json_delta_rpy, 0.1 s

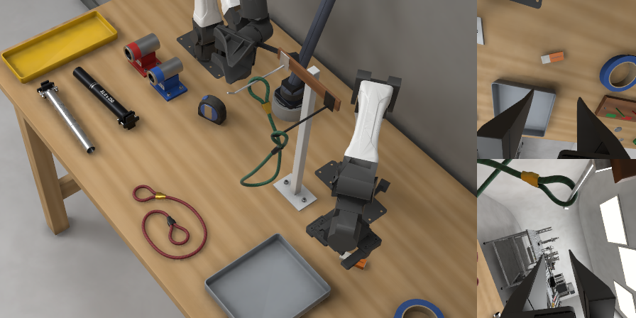R 260 64 349, 94 28 17, -15 -8 98, 42. L 232 466 139, 2 4 -100, -3 100 4, 75. Camera 1035 1000 1597, -40 -47 -79, -78 62 3

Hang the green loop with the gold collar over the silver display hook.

{"right": {"position": {"x": -2.0, "y": -7.9, "z": -7.2}, "rotation": {"roll": -0.6, "pitch": 1.4, "yaw": 0.0}}}
